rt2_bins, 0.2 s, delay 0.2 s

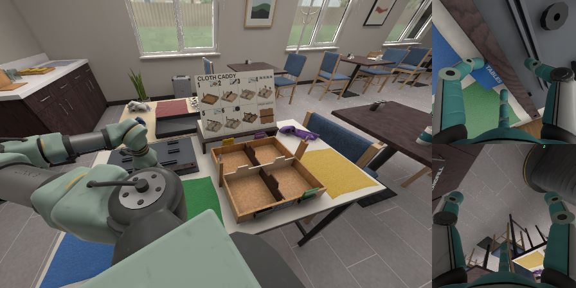R 334 -406 241, 0 0 -100, 0 100 0, 142, tips 0 -82 147, 71 41 147, -71 41 147. L 46 560 37, 3 11 -99, 27 96 11, 80, tips 0 48 147, 41 -24 147, -41 -24 147. Base. Head 58 40. Camera 66 72 543, 41 65 -64, 85 -53 0

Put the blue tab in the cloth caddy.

0 128 128 128 128 128 128 0 128 128 128 128 128 128 128 128 128 128 127 128 128 128 128 112 128 128 128 128 128 128 128 128 128 128 128 128 128 128
